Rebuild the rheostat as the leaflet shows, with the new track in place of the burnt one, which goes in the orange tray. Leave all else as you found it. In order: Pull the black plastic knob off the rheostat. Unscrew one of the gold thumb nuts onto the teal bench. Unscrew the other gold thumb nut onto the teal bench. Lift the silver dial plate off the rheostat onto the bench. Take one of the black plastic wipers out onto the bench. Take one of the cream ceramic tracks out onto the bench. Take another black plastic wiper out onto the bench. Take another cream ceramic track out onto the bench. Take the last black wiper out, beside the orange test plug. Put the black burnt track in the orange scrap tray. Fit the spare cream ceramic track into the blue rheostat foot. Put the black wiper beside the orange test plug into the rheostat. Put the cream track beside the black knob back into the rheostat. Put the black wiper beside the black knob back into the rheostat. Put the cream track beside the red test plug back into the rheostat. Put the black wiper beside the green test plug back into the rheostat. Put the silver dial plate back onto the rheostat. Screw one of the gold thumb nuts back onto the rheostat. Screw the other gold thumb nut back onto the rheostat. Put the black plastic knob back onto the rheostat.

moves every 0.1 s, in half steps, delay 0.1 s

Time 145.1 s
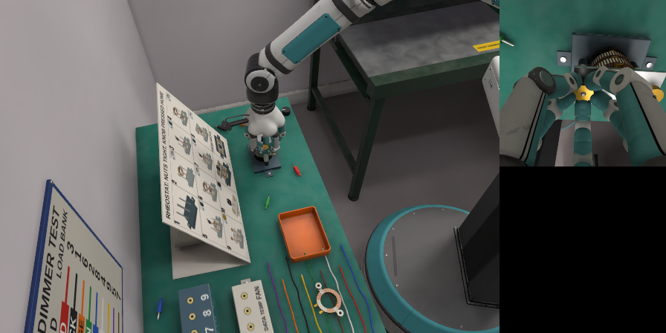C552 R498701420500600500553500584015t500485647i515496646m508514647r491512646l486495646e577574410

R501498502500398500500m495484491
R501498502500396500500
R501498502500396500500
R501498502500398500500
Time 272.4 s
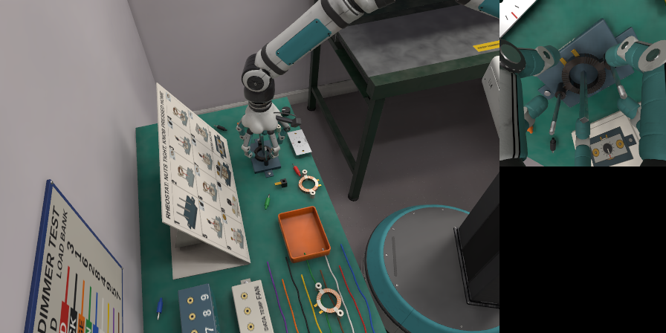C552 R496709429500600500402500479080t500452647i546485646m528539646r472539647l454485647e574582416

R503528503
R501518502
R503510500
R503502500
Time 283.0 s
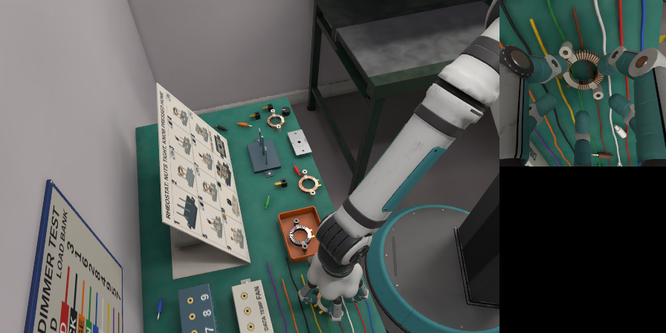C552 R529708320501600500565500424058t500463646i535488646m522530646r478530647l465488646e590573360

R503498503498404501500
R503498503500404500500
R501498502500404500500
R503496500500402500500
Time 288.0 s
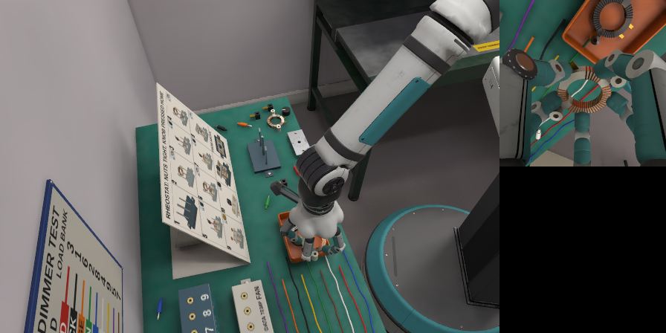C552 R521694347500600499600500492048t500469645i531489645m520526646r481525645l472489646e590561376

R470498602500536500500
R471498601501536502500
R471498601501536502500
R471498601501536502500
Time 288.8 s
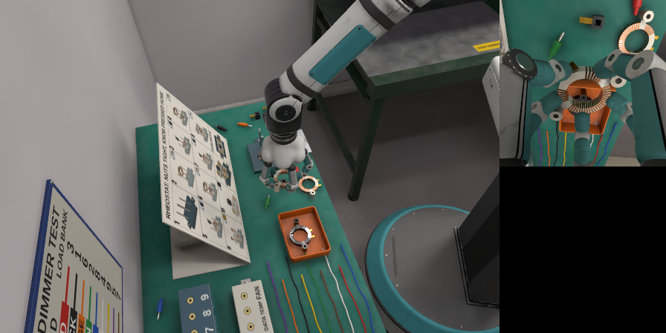C552 R508694391500600499581499441048t500469645i531489645m520526646r481525645l472489646e584563397

R470498602502536499500
R471498601500536500500
R473498594500536500500
R477498583501536502500
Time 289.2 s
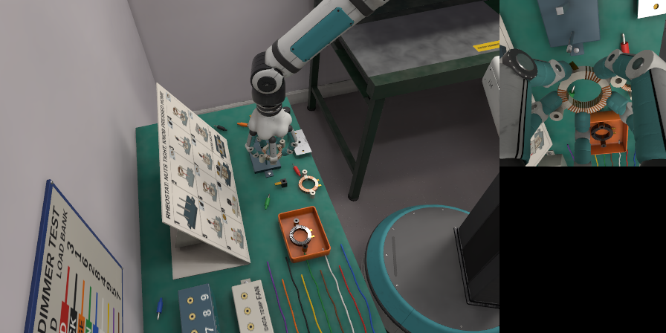C552 R501694414501600499561499421048t500469645i531489645m521526646r481526645l472490646e581568408

R483498565501536502500
R488496546501540502500
R493498523500558500500
R499498508500578500500
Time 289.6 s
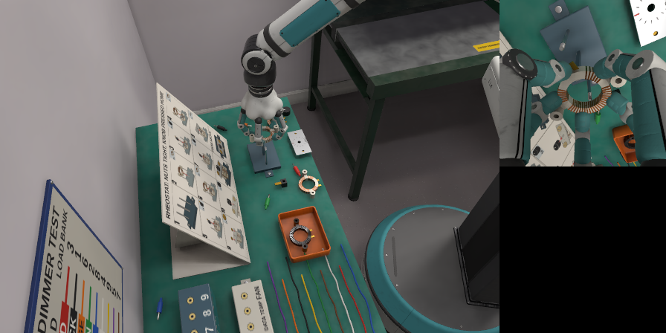C552 R497694428500600500536500407048t500469645i531489645m521526646r481526645l472490646e579572414

R501498502501588502500m487487493
R503498500501584502500
R503498500500552500500
hold
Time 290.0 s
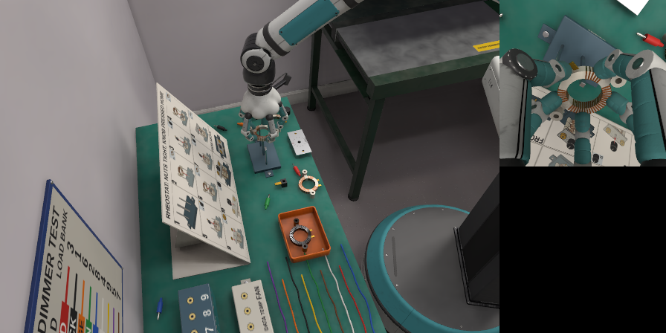C552 R496694429500600500475500403048t500469645i531489645m520526646r481526645l472490646e579572415

hold
hold
R503496500500538500500
R503496500500576500500
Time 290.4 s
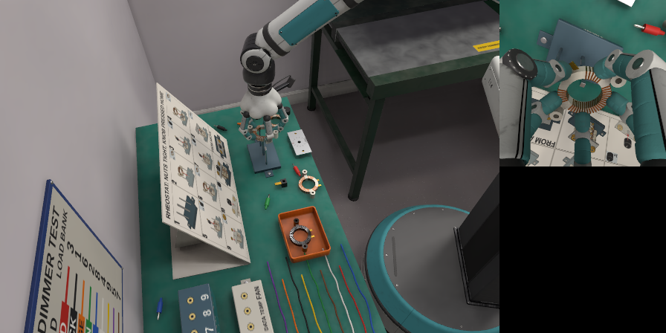C552 R496694429500600500468500405048t500469645i531489645m520526646r481526645l472490646e579572415

R501498502500590500500
R501498502500590500500
R503498500498590501500
R503498500498584501500
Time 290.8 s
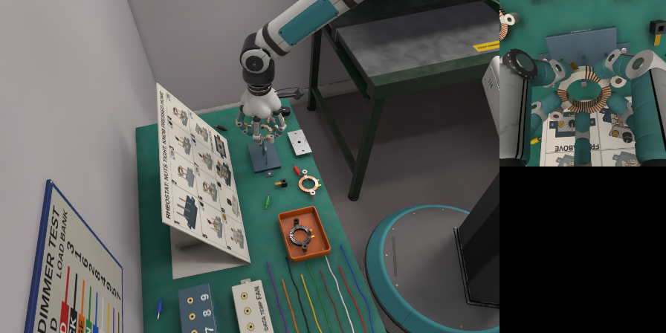C552 R496694429500600500418500442048t500469645i531489645m520526646r481526645l472490646e579573415

R501498502500552500500
hold
R503498500500502500500
hold
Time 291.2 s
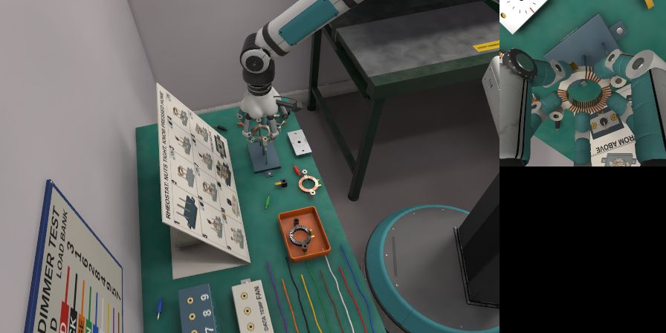C552 R496694429500600500402500479048t500469645i531489645m520526646r481526645l472490646e579573415

hold
R500504503499500493500
R497510503498500488500
R498512501500500490500
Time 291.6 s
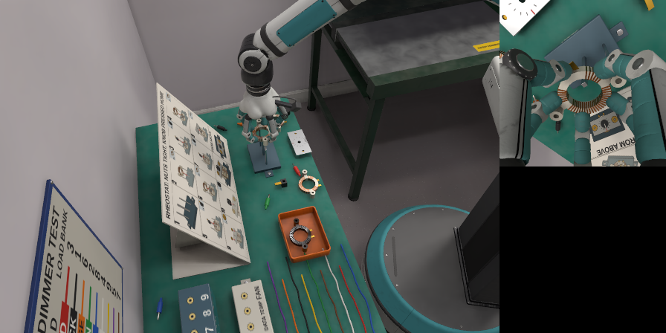C552 R496696429505600500402504479048t500469645i531489645m520526646r481526645l472490646e577576415

R501508502
R504506502
R503506503
R501508502
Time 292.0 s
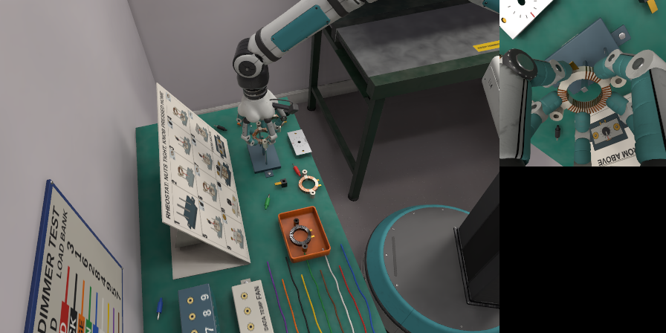C552 R496697429507600500402506479048t500469645i531489645m520526646r481526645l472490646e576578415

R500510500
R500510500
R501508502
R501506502t500507497i489506495l514508493
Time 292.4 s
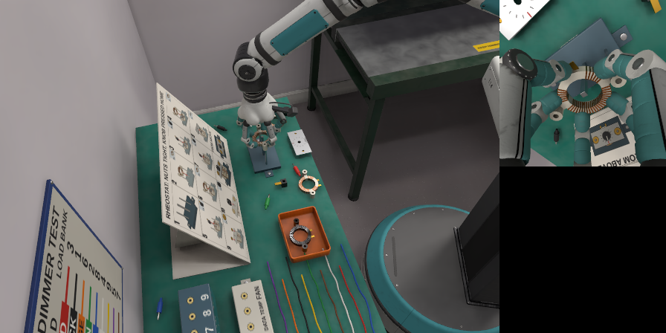C552 R496700429507600500402506479048t500469645i531489645m520526646r481526645l472489646e575579415

R501506502
R501504502
hold
hold
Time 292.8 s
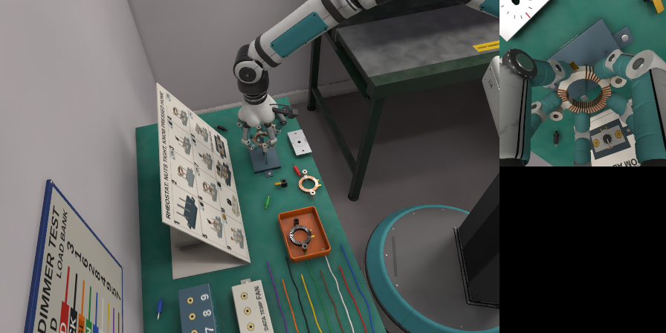C552 R496701429507600500402506479048t500469645i531489645m520526646r481526645l472490646e574580415

R501512502500500503500
R501528502
R503540500498500504500
R503542500
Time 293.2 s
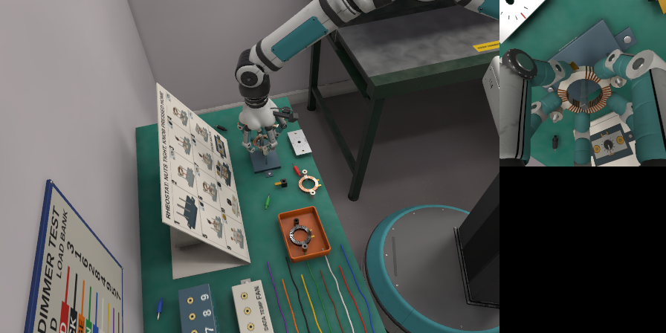C552 R496706429505600500402505479048t500469645i531489645m520526646r481526645l472490646e574582415

R504540502500500503500
R504536502500500503500
R504528502498500504500
R503520500
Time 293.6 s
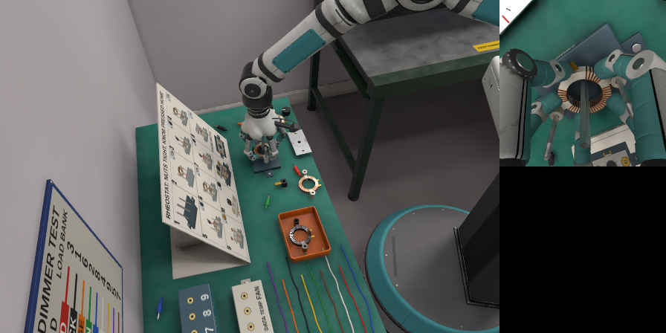C552 R496715429503600499402502479048t500469645i531490645m520527646r481526645l472490646e572587416

R503508500500500503500
hold
hold
hold
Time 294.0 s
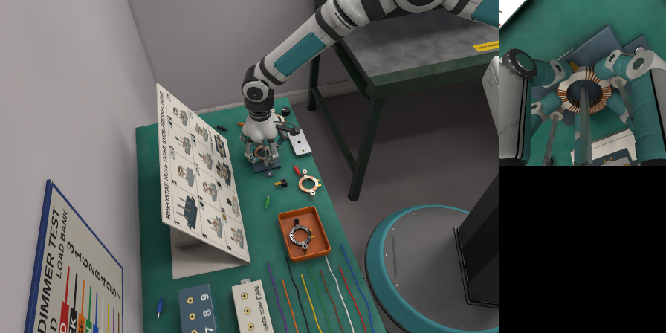C552 R496717429501600499402501479049t500469645i531489645m520527646r481526645l471490646e572587416

Rt500505499i491504497m490490495r507493497l511506496
Rt500502500i497501499m496496499r502498499l504502499
Rt500499500i501500500m500501500r500501500l499500500
hold
Ri501500500m500501500r500500499
Rt500499500i501500500m500501500r500500499l499500500
Rt500497500i503499500m502502500r498502500l497499500
Rt500491501i508498501m504506500r496506501l490497500
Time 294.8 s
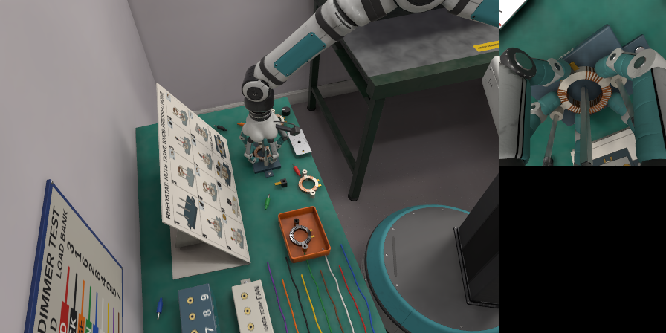C552 R496717429501600499402501479053t500467645i532489645m521529647r479528645l470489646e572587416

Rt500488501i512497501m507511500r493510501l484496500
Rt500490501i511497501m506509500
Rt500494501i507498500m504507500l488497500
Ri502499500m501502500r498504500l496499500
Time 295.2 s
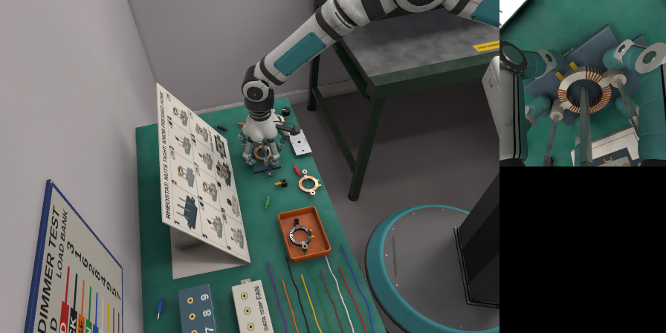C552 R496717429501600499402501479076t500455646i544486646m528538647r473537646l454485646e572587416

R501496502t500498500r498503501l500500501
R501484502m499499500l502501500
R501466502r500501501l502501500
R503446503r501499500
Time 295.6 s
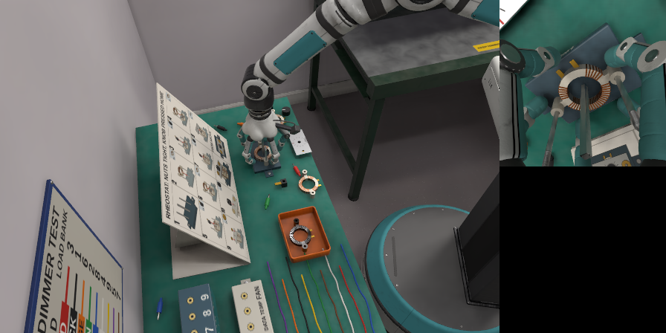C552 R496714429502600499402501479080t500453646i544485646m528539647r471539647l454485647e572587416

R504436502
R503434500
R501440502
R501454502
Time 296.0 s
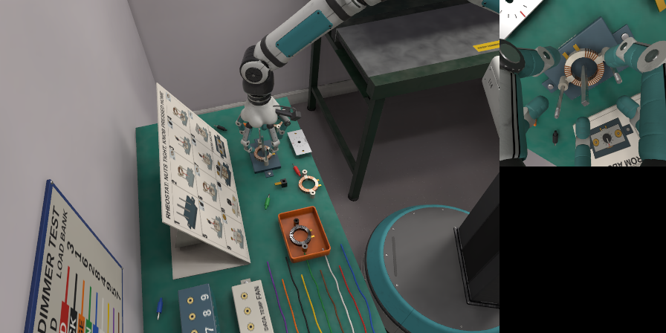C552 R496701429501600499402501479079t500453646i544485646m528538647r472538647l455486646e576578416

R503466500
R503480500
hold
R501498502
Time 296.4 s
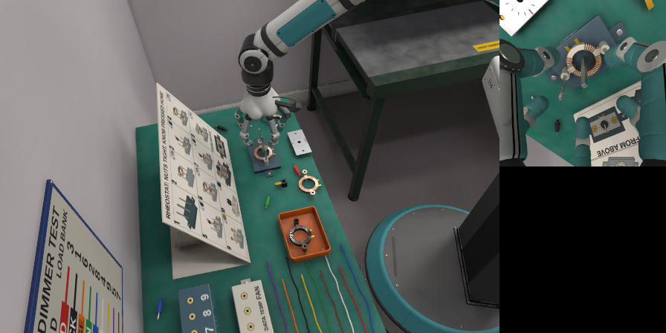C552 R496695429501600499402501479078t500453646i544485646m528538647r472538647l455486646e578574415

hold
R501496504t500501500i499501500m499499500r501498500l501500500
R501488517t500505500i496502500m497496500r503495500l505501500
R499480537t500508500i492503500m495493500r505493500l508502500
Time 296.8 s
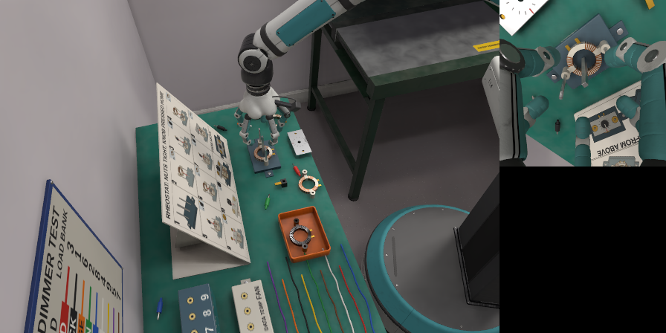C552 R496695430502600499402501479077t500453646i544486646m527538647r473538647l455486646e578574415

R495482563t500510500i490503500m494491500r506491500l510503500
R493488586t500511500i489503500m493490500r507491500l511504500
R491494597501500502500t500511500i489503500m493490500r507490500l511504500
R491500600t500511500i489504500m493490500r507490500l511504500
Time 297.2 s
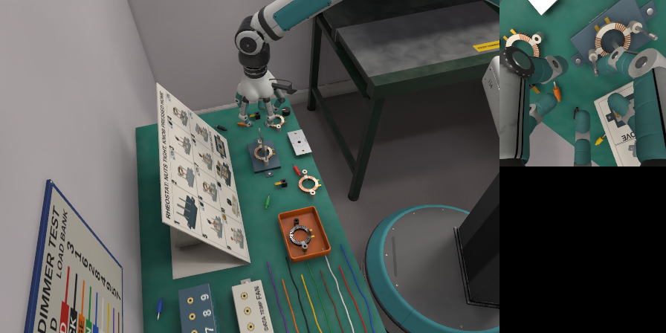C552 R494692445501600499402501479053t500465646i533489646m520528647r480528647l466489646e578576421

R491508600t500510500i490503500m497496500r503495500l510503500
R493520593t500505500i495502500m497496500r503495500l505501500
R494538575501498502500t500501500r501499500
R496552552t500503499i495502498m496494498r505494498l505502498
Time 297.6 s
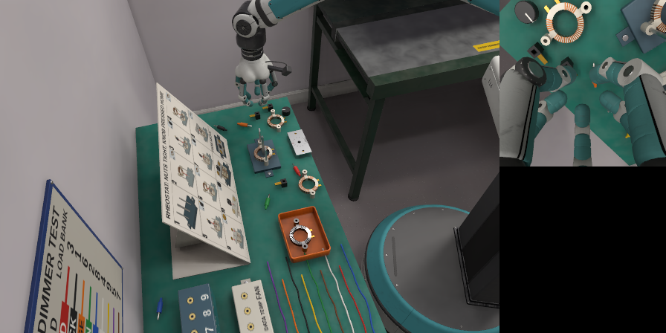C552 R492695466501600499402501479035t500476647i523492647m515521647r485521647l476492647e577585431

R500550528t500501500i499501500m499499500r502498500l501501500
R500540510t500502499i497501498m498497498r503497498l503501498
R500520503t500506497i492503496m495493496r505493496l508503496
R503504500501500502500t500500501i501500501m500500501r499501501l500500501
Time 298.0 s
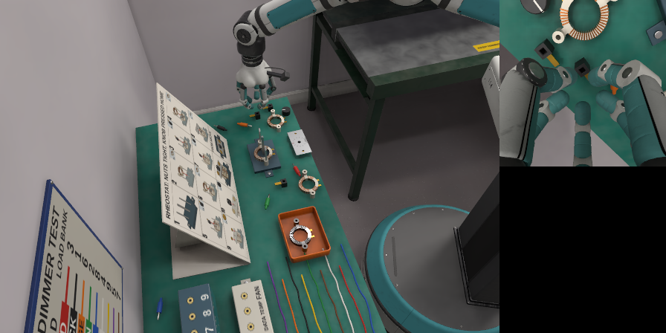C552 R492706471501600499402501478028t500478646i521494645m513518646r488517646l479493645e575595436

R503498500t500498501r498503502
hold
R502502499i502499501
R502516499500502500500m501501500
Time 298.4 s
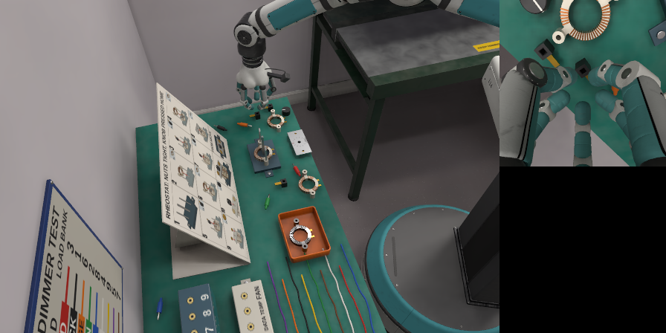C552 R492706472500600500402500478029t500477646i522493647m513518647r487518647l479493647e575596436

R504532499500504500500
R504538499
R501534502501502502500
R503530500
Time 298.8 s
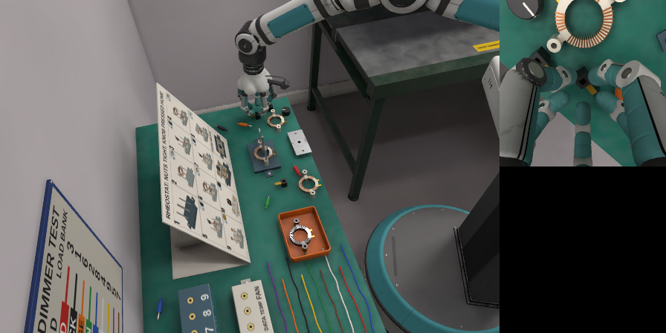C552 R492714471500600500402500480030t500477646i522493647m514519647r487519647l478493647e574601436

R502522499
R502510499
hold
hold
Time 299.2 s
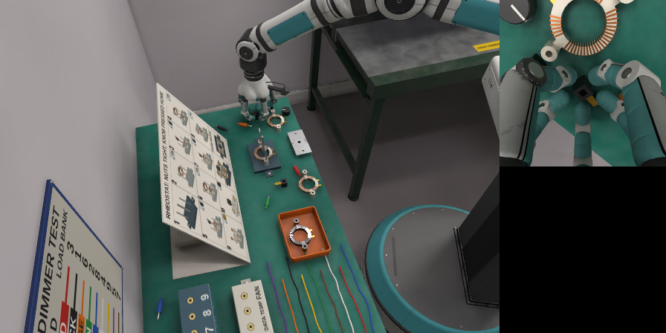C552 R492717471500600500402500481030t500477646i522493647m514519647r487519647l478493647e573603436

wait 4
R502498499
hold
hold
hold
R503498500500502500500t500503500i497501500m498497500r502497500l504501500
Rt500504500i495501500m497496500r503495500l505501500
Rt500504501m497496500
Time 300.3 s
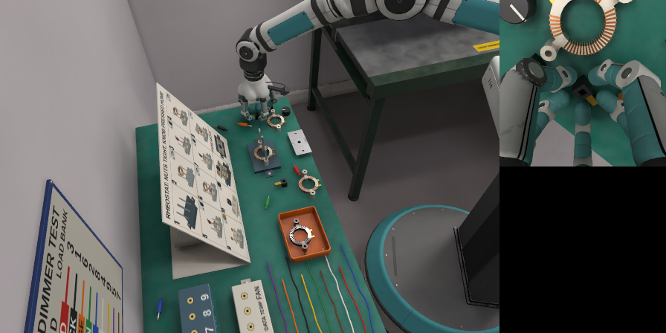C552 R492717471500600500402500481029t500477646i521493647m513518647r487518647l479493647e573603436

Rt500504501i495502500m497496500r504495500l505502500
Rt500505500i495502500m497496500r504495500l505502500
Rt500506500i495502500m497495500r502497500l505502500
R502498499t500506500i494502500m499500500r500500499l506502500
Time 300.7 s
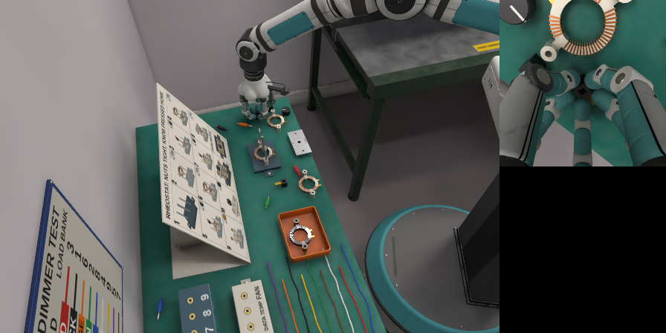C552 R492717471500600500402500481018t500483647i516495647m510514647r490513648l485495647e573603436

Rt500502499i497501499m497497499r503496498l503501499
Rt500505496i493502495m495493495r507492495l507502495
Rt500508494i488503492m492489492r510488492l512503492
Rt500509494i486504491m491488491r510487491l513504491
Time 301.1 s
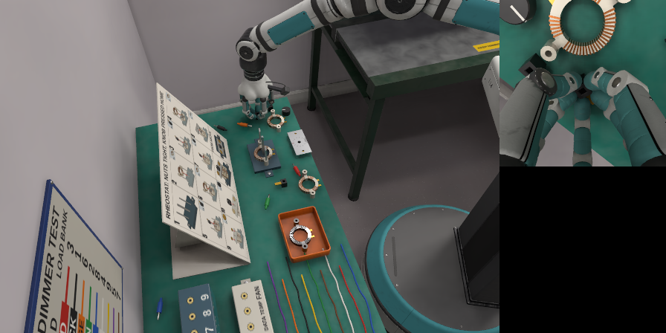C552 R492717471500600500402500481015t500485647i515496648m510513648r491512648l486496648e573603436

R503496500t500509495i487504493m492489493r509488492l512504493
R503482500m492490493
R503462500
R502438499
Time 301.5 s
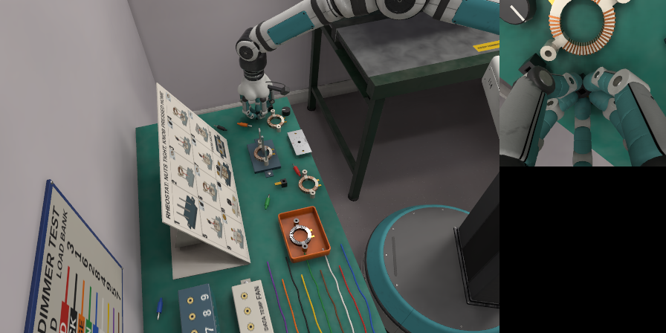C552 R492716471500600500402500481013t500485646i514496647m509512647r491511647l487496646e573602436

R504420492500498500500
R506412472
R508418450
R508442424
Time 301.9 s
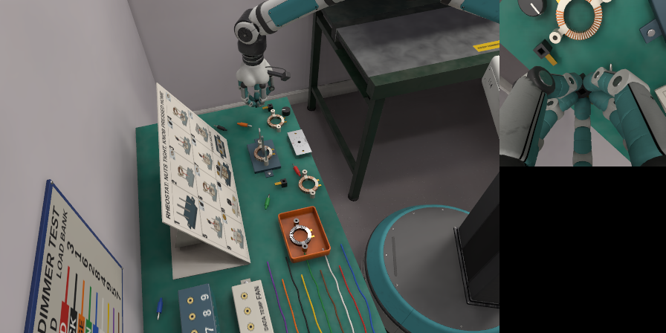C552 R492700469500600500402500481013t500485646i514496647m509512647r491511647l487496646e576589434

R511466409
R512486400499498498500
R512494400
R512498407
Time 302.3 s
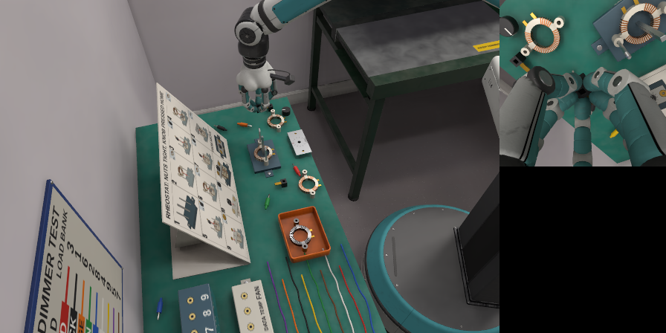C552 R494692450500600500402500480013t500485646i514496647m509512647r491511647l487496646e578577424

R511496419
R508498437
R506498457
R505498478
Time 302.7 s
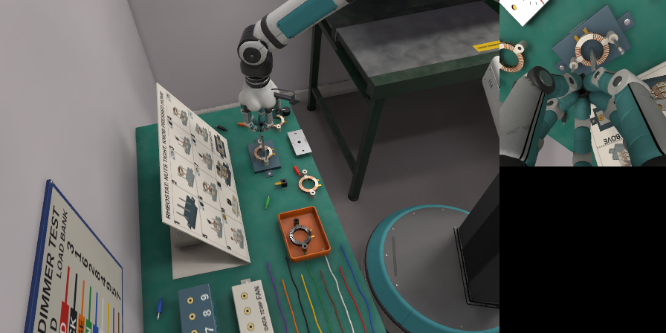C552 R495692432500600500402500480013t500485646i514496647m509512647r491511647l487496646e579572416

hold
Ri487503492m493490493r508489493l512503493
hold
hold
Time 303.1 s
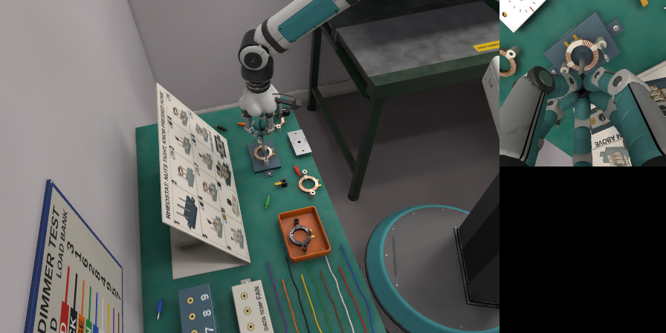C552 R496692429500600500402500480013t500485646i514496647m509512647r491511647l487496646e579572414

hold
R500504503498500504500
R498508504498500507500
R500508503499500506500
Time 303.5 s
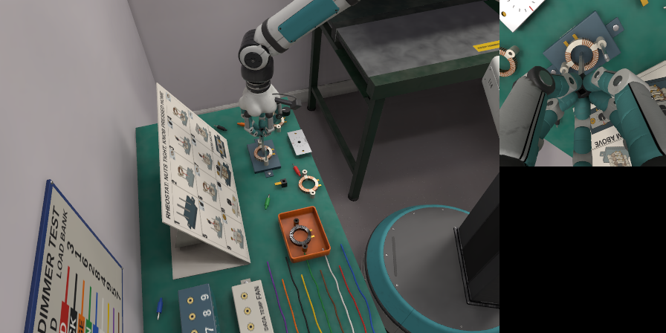C552 R495692429499600499402498480013t500485646i514496646m509512646r491511647l487496646e579572415

R501506502
R503506500
R503506500
R501504502
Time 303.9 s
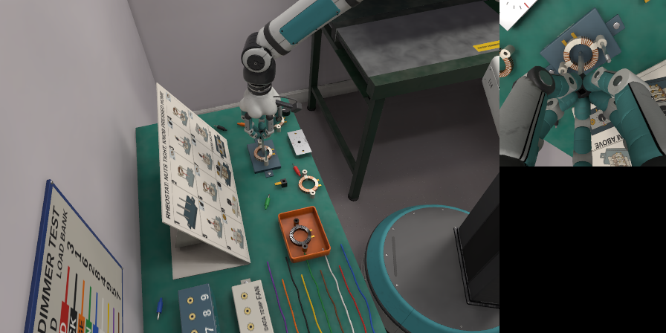C552 R495694429497600499402497480013t500485646i514496646m509512646r491511647l487496646e579572415

R501504502
hold
hold
hold
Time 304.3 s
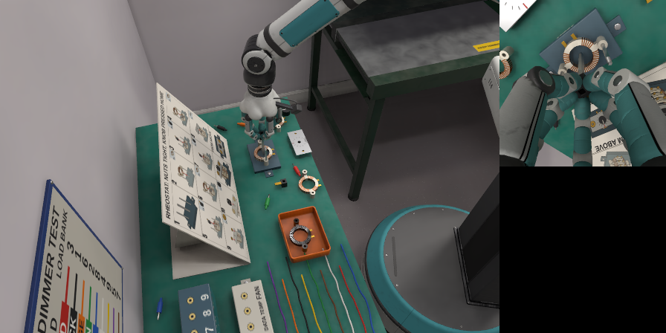C552 R495695429497600499402497480013t500485646i514496646m509512646r491511647l487496646e579573415

R503512500
R503526500
R501538502
R501540502
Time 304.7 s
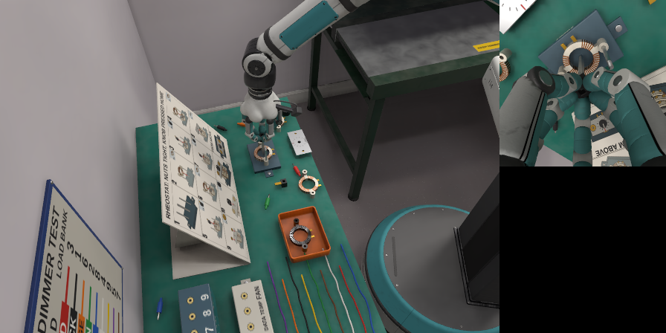C552 R495698429497600499402497480013t500485646i514496646m509512646r491511647l487496646e578574415

R501540502
R501540502
R501540502
R501534502
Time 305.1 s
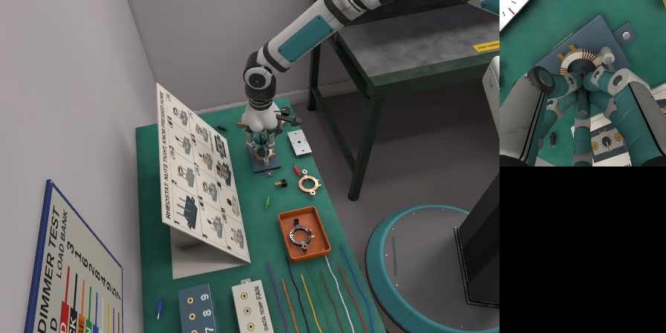C552 R495708429497600499402497480013t500485646i514495646m509511646r491511647l487496646e575580416

R501526502
R500518500
R500510500
Rm493491494r507489493l513503493
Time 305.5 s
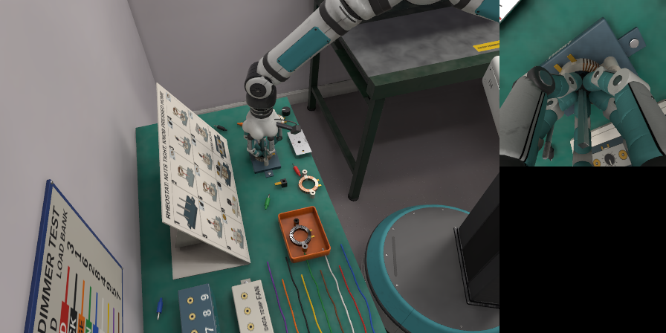C552 R495714429497600499402497480013t500485646i514495646m509511646r492511647l487496646e573584416

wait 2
Rt500505498i493502497m497495498r504495497l506502497
Rt500501500i500501500m500500501r501500500l500501500
Rt500499500i501500500m500501500r500501500l499500500
Rm500501499
R503502500t500499499i501500499m500501499r499501499l499500499
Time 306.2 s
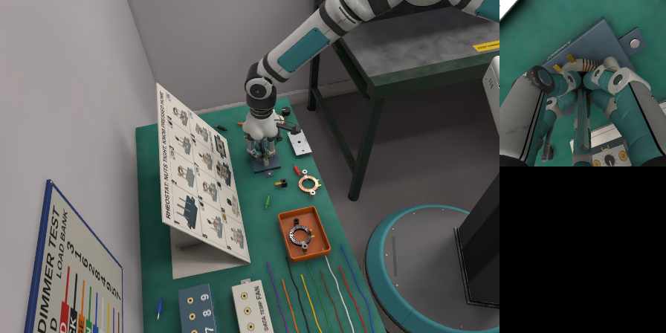C552 R495714429497600499402496480016t500483647i515494647m510512647r491511647l486494647e573584416

Rm501502500r499502500l498500500
Rt500495500i505499500m503505500r496505500l494499500
Rt500492500i508498500m504508500r494509500l490498500
Rt500491500i509499500m505509500r494510500l489498500
Rt500491501i509499500m504508501r494510501l490499500
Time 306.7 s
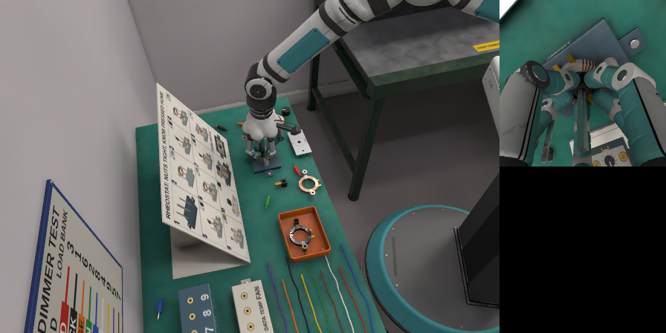C552 R495714429496600499402496480023t500480645i518492646m512516645r488515645l482492646e573584416

R503488500t500492502i508500501m503505501r497506501l492500501
R504466502t500495502i505501502m501502501r499502501l495500502
R503438500t500503499i496502499m497496498r503495498l503502499
R503410500t500509497i489504496m494491496r507490496l510504496
